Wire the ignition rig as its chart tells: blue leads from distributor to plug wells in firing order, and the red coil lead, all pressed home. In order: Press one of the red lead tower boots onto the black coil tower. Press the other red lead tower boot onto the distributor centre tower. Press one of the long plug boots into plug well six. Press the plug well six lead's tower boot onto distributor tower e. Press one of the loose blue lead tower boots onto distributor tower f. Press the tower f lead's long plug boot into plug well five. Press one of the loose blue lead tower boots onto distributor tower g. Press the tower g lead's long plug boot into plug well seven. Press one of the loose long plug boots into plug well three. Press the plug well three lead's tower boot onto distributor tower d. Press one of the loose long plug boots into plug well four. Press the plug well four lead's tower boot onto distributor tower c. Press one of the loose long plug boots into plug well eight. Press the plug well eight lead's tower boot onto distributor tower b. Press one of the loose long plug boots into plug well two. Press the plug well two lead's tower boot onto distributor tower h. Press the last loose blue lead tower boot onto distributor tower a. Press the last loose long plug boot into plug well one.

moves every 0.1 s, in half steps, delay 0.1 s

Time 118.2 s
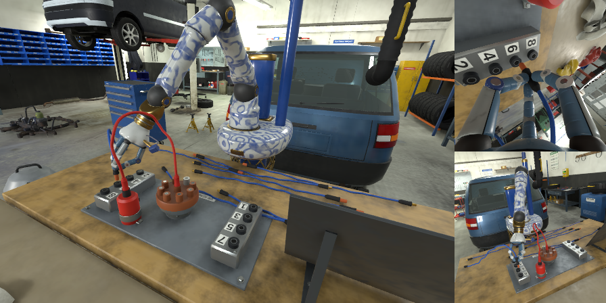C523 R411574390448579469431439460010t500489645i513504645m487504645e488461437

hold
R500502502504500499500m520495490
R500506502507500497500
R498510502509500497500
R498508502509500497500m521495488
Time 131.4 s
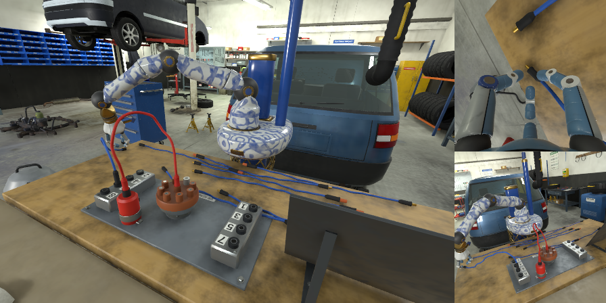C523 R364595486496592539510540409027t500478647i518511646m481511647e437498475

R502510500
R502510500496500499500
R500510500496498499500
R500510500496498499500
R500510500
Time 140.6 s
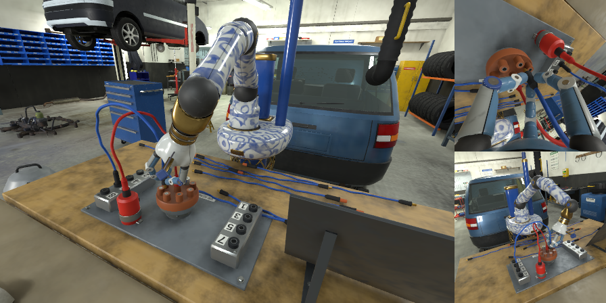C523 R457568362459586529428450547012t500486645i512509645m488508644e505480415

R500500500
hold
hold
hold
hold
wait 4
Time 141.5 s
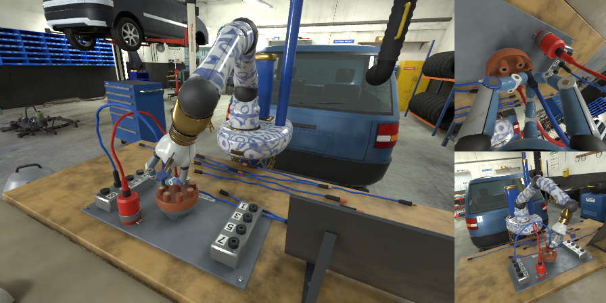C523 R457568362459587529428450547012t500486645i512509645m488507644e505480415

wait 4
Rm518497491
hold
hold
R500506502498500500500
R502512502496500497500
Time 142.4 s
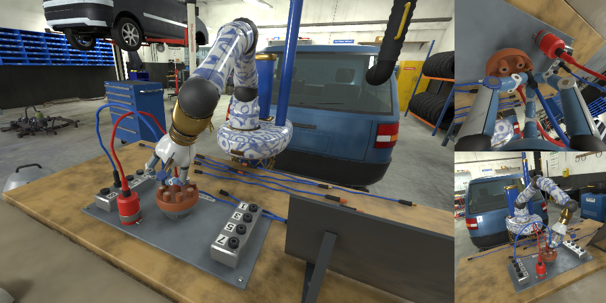C523 R457568362459587529428450547012t500486645i512509645m488507644e505479415

R502514502496500497500
R502514500496500497500
R500510500t500502499
hold
R500500500
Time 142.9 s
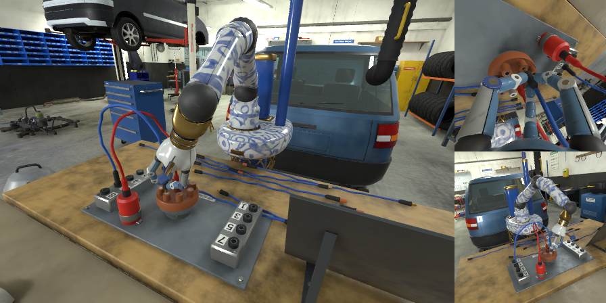C523 R457571363461588527427452549012t500486645i512509645m488507644e505479415

hold
hold
R499502504
R499504506
R499506506
R499508506
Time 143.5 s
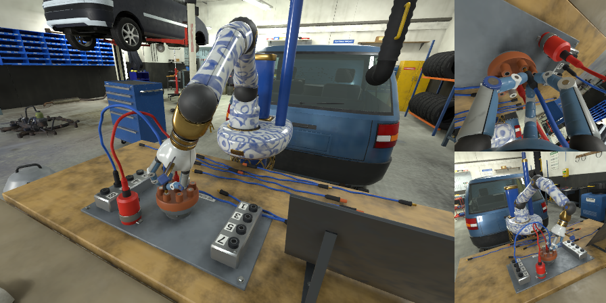C523 R457572363461588526427453549013t500486645i512509645m488507644e505479416

R499510504502500500500i480494488
R500510498504500501500
R501512496506500501500i481495490
R500512498i482496490
R500514500
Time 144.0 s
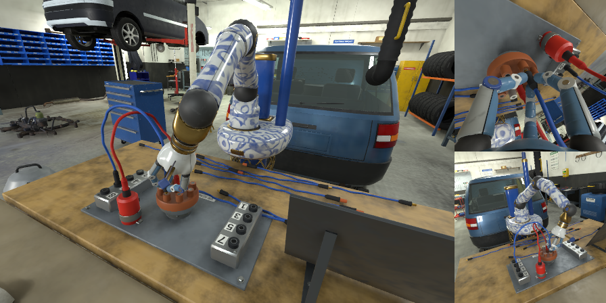C523 R457574363460587529427451548012t500486644i512509645m488507644e505482414

R500512500502500500500i482495490m518497491
R500510498
hold
Rt500501500
hold
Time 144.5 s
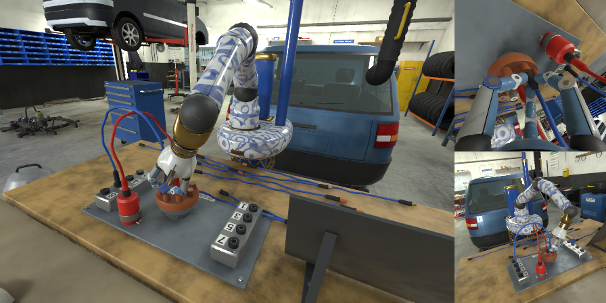C523 R457575363460586530427450547013t500487644i512510645m488508644e505483413

hold
hold
Rt500504498i477490485m523493486
Rt500513493i469485475m531488476
Rt500514493i467484473m533487475
hold
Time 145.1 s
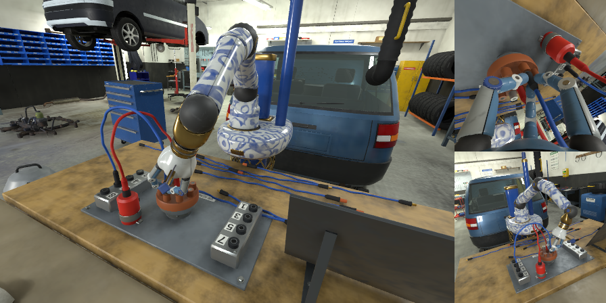C523 R457575363460587530427450547011t500488644i511510644m489508643e505483413

Rm532488476
Ri469484475m532489477
hold
R500506502502498498500t500512494
R498510502503498496500
R498514500501500494500m533488475
R498516500m532489476
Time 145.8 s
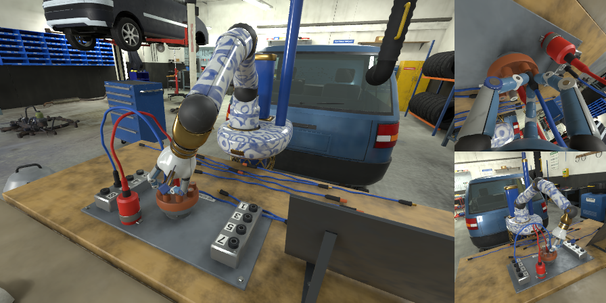C523 R457576363461587530426451546011t500489644i511510644m489509643e504483413

R498520502503500496500t500511494i470484476m532489477
R498524502
R498526502t500518488i473481478m526482479
hold
R498518500
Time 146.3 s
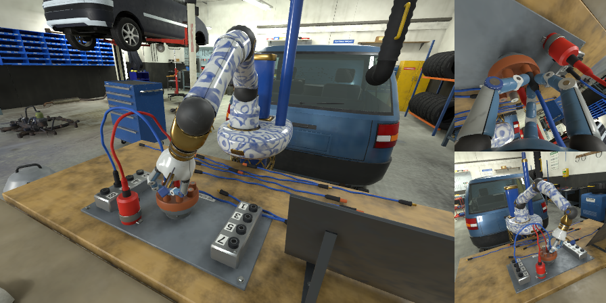C523 R457577363462587531426452546010t500490643i511510644m488508644e503485412

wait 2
R498516500t500509495i485489491m515490491
R498512500t500500501i499500500m501500500
R498508500t500499500i501500500m500500501
R498504502t500498500i501500500m499500500
R498498502t500497500i501499499
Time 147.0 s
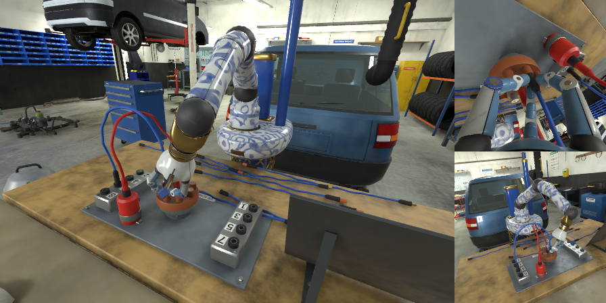C523 R457577363463587531425452546014t500490642i513512645m486510645e503485412

R498494500
R500494500
Rt500499500m501500499
R505496497
R507494493
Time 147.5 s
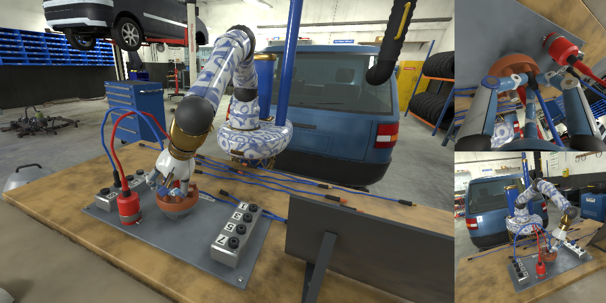C523 R457576363463587531425452546017t500487643i514512644m485510644e503484413

R517490487t500501500
R526484482i499500500
R533480477502496498500
R538478480505490497500t500497501i501500501
R539482487509480496500t500494503i503499502m498500502
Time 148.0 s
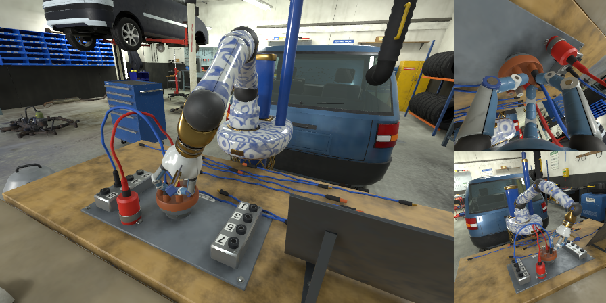C523 R464572358463587531423452542016t500487643i513512644m486510644e506485412

R537486497515470495500t500493503i504499502m496501502
R533494510522460492500t500494502i504499501m496501502e507488507
R527502519524452488500t500496501
R524506527529448487500t500498501
R525510529531446487500
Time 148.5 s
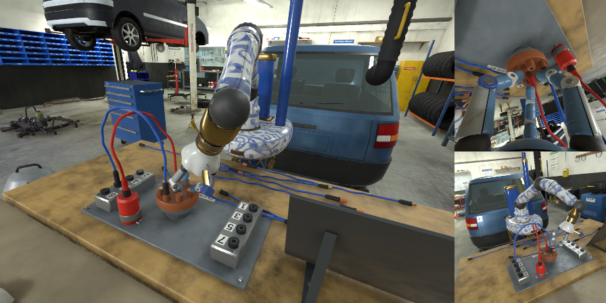C523 R473571361458585532411455501026t500479646i518511646m482511646e509482413

R523512531531446487500
R523512533533446486500
R523510533533448486500
R523512531535448486500
R523512531535448486500
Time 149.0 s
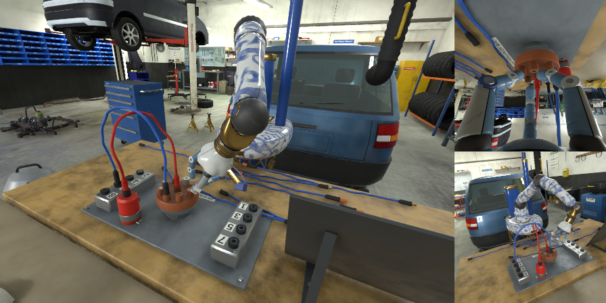C523 R479574369452581534420475446027t500479646i518511646m482511646e511478416

R523512531535448486500
R523510531537450484500
R523512531539452485500
R523512531539452485500
R523512531537450484500
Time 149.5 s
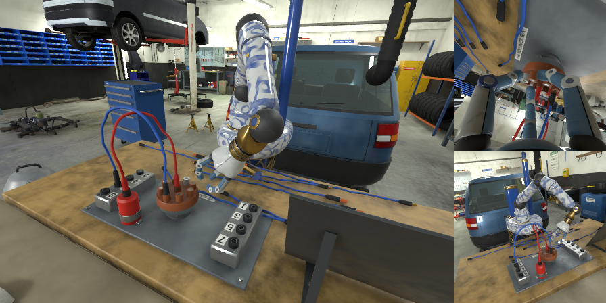C523 R485577378446576536454509412027t500479646i518511646m482511646e513476417

R523512531539452485500
R523512531539452485500
R523512531542454483500e494504497
R523512533542454483500e492506497
R523512531542456483500
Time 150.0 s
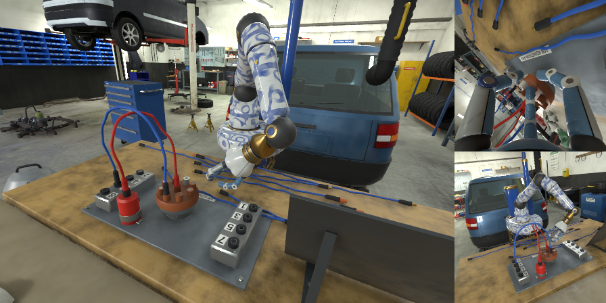C523 R491580386440571537500546411027t500479646i518511646m482511646e513476416

R523512531544456483500
R523512531544456483500
R523512531544456483500
R521516528541460485500
R519520528539464487500
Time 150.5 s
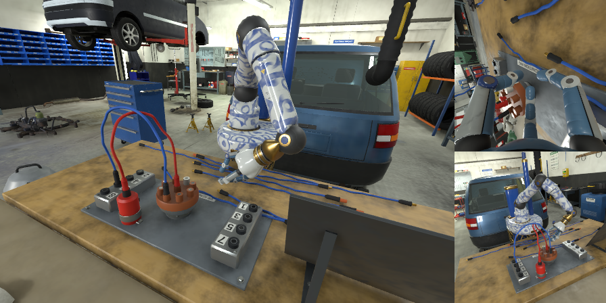C523 R498584394436566539540572444027t500479646i518511646m482511646e514479415

R516528521533472488500
R511534516524480490500
R508538510515486495500
R505536505509492497500
R502526502
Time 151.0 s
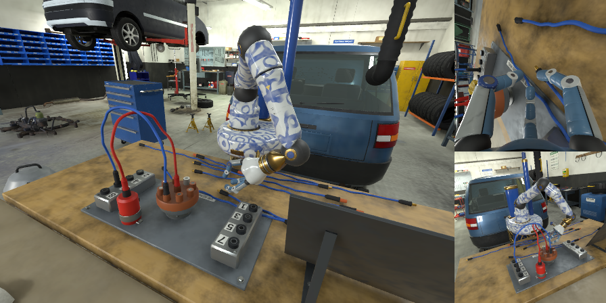C523 R501593398433563540554578467027t500479646i518511646m482511646e515486411

R500518502
hold
R500502500
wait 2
R498500500
R496502501500502498500
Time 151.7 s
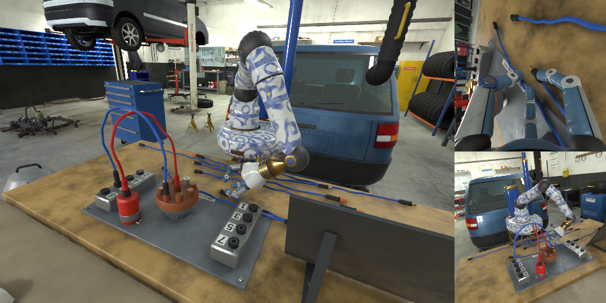C523 R501595398433563540554578468027t500479646i518511646m482511646e515488410

R494506501498504498500
R494508501498504498500
R493508503498504498500
R491508503498506498500
R491508503
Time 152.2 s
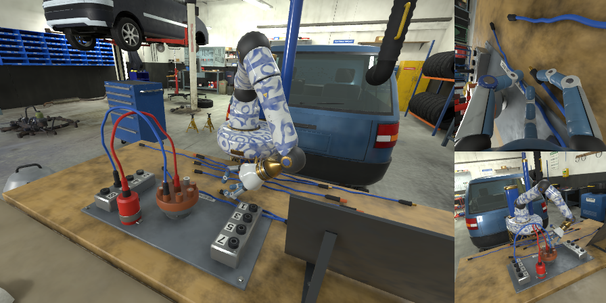C523 R499597399436565541554576465027t500479646i518511646m482511646e513488410

R492508501500504500500
R493508503500504500500
R497508504
R499508504
R501508504
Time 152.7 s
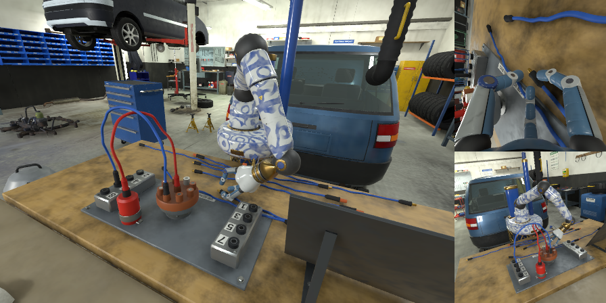C523 R498599399437565543553576463027t500479646i518511646m482511646e512490409

R503508507
R504506509
R504506509
R503506505
R502508502
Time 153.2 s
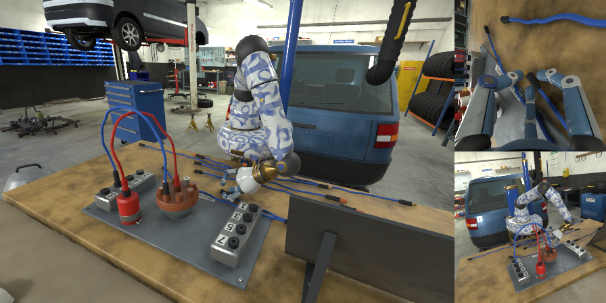C523 R499601401437565543553576463027t500479646i518511646m481510646e513491409

R502512500e492510497
R500498500m500503501e500500500
Ri501502501m499504501
Rm498504501
Rm499501500
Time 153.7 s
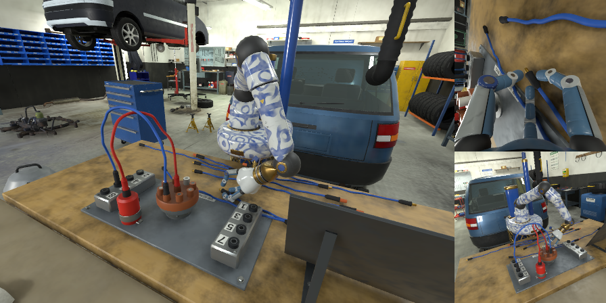C523 R499601401437565543553576463027t500478646i518510646m482511646e513491409

hold
Rm499501501
R500500500t500502500i498499500m501499501
R502508502t500508500i493496500m506496500
R501514504t500505500i497498500m503498500
R502510502t500505498i494497498m507496497
Rt500508496i489496495m512495494
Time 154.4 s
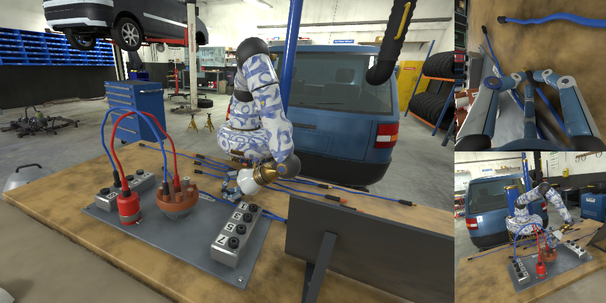C523 R499603401437565543553576463015t500485646i514505646m485506646e513492408

Rt500512494i483493491m518493490
Ri484494491
Rt500507496
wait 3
Rm517494491
Ri484496492
hold
hold
R500486500
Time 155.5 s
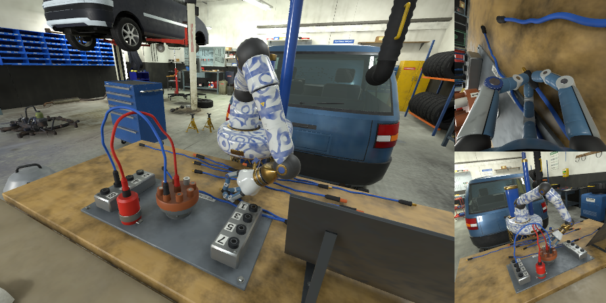C523 R499603402437565543553576463010t500489644i513504645m487504645e513492408

R500472500m517495491
R500464502
R500464502t500506497
R498476500i484496491
hold
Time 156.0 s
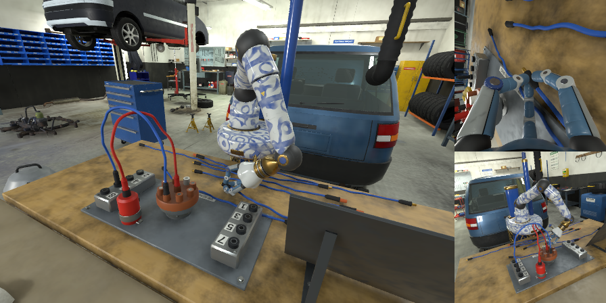C523 R499596402437565543553576463009t500490643i513504645m487505645e513486411

Ri483496491
hold
hold
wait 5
Rm518495491
Rt500505498
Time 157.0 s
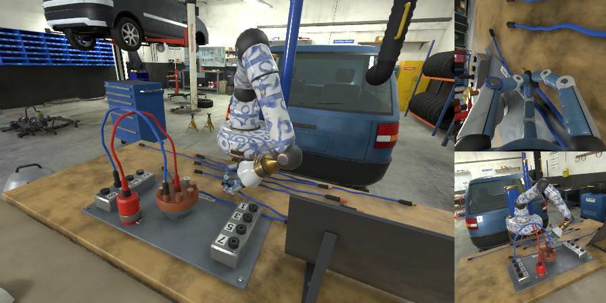C523 R499596402437565543553576463009t500490643i513504645m487505645e513486411

hold
hold
hold
hold
Rm518494490
Ri482497490
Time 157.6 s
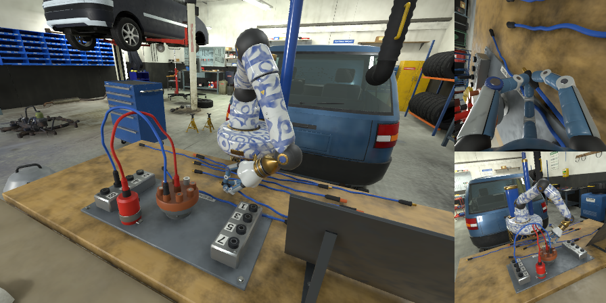C523 R499596402437565543553576463009t500490644i513504645m487505645e513486411

hold
Rm518495490
hold
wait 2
R498492502498500498500
R493484503495500495500
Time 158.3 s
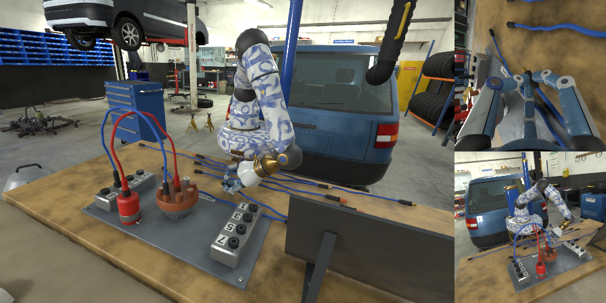C523 R499595402437565543553576463009t500490644i513505645m487505645e512485411

R484470507492500490500
R474456510487500483500t500504498m519495490
R461440511480502474500
R452428516475502469500
R444420520470502464500
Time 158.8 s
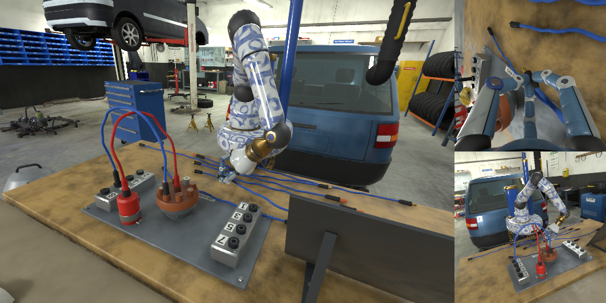C523 R493585403449579534564561453009t500490644i513505645m487505645e502465427

R439418522469502460500
R438424517469502458500
R436434507469502458500
R430448492469504458500i481497490m519494489
R427462479469504456500
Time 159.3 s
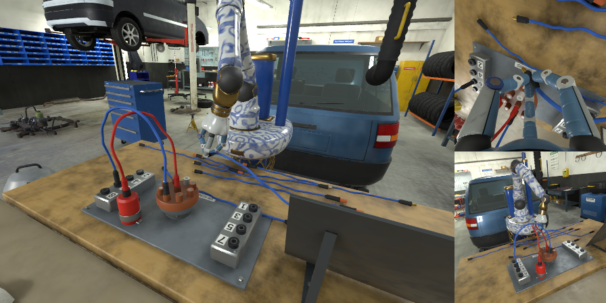C523 R478565406481598507578519440009t500490644i513505645m487506645e495446461

R422478461467502456500e423514543
R417492451467502457500e393534531
R414498446467502457500e375554526
R415502442467502456500e369572525
R421504443467502457500
